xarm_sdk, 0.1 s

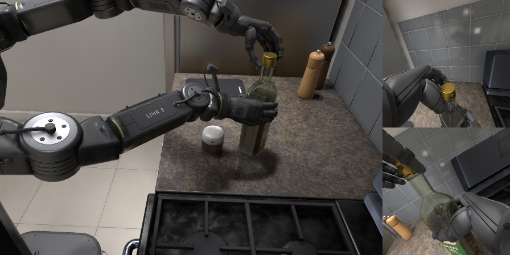R 777 109 161, 53 77 -34, 83 -56 1, 55, tips 15 6 104, 19 73 105, 5 74 105, -10 74 102, -22 74 92. L 774 107 280, 44 -41 -80, -83 -52 -20, 45, tips 11 -9 104, 18 -68 105, 3 -66 105, -11 -66 102, -23 -67 92. Camera 612 -521 570, -1 78 -62, 100 4 2
right.set_servo_cartesian([776.8, 108.6, 161.4, 177.8, -70.0, 57.8])
right.set_gripper_position(578)
right.move_thumb(15.2, 5.9, 104.3)
right.move_index(19.3, 73.2, 105.4)
right.move_middle(4.6, 73.6, 105.4)
right.move_ring(-9.8, 73.7, 102.4)
right.move_little(-21.8, 73.9, 91.9)
left.set_servo_cartesian([773.7, 106.8, 280.4, -166.3, -34.8, -66.1])
left.set_gripper_position(478)
left.move_thumb(10.7, -9.3, 104.4)
left.move_index(17.6, -68.2, 104.9)
left.move_middle(3.3, -66.3, 105.0)
left.move_ring(-10.5, -65.9, 102.4)
left.move_little(-22.8, -67.4, 92.0)

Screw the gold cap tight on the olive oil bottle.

right.set_servo_cartesian([777.4, 108.3, 157.4, 179.5, -69.8, 56.2])
right.set_gripper_position(419)
right.move_thumb(15.3, 53.9, 88.3)
right.move_index(17.3, 46.3, 100.5)
right.move_middle(4.2, 59.2, 102.3)
right.move_ring(-9.3, 67.2, 102.1)
right.move_little(-21.3, 73.2, 92.2)
left.set_servo_cartesian([774.7, 106.6, 282.7, -165.6, -35.3, -54.6])
left.set_gripper_position(422)
left.move_thumb(13.1, -13.2, 104.1)
left.move_index(18.0, -66.3, 104.8)
left.move_middle(3.2, -65.9, 105.0)
left.move_ring(-10.5, -66.3, 102.4)
left.move_little(-22.7, -67.4, 92.0)
